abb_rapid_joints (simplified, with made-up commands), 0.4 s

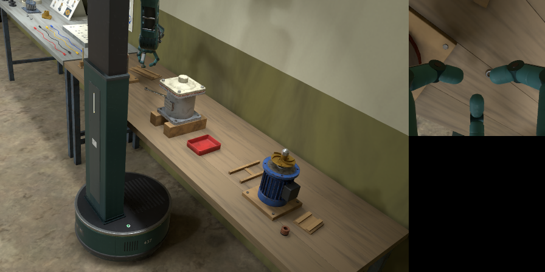R joints -50 7 85 32 -67 124, 288 326 114, 0 0 -100, 16 -99 0, 36, tips 0 -27 137, 22 13 137, -22 13 137. Torso joints 834. Base. Camera -877 -1529 986, 58 64 -51, 78 -61 13
MoveAbsJ [-49.5,6.7,84.7,32.3,-66.5,123.7], v10, fine, tool0;
g_MoveTo 35.6;
Set_thumb [0.0,-26.7,136.8];
Set_index [22.5,13.0,137.0];
Set_middle [-22.3,12.8,136.8];
Set_torso [833.8];
Set_base [0.0,0.0,0.0];

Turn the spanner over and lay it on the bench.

MoveAbsJ [-44.3,-0.5,80.7,39.1,-64.6,105.5], v300, fine, tool0;
g_MoveTo 35.7;
Set_thumb [0.0,-26.6,136.8];
Set_index [22.5,13.3,136.9];
Set_middle [-22.3,13.2,136.8];
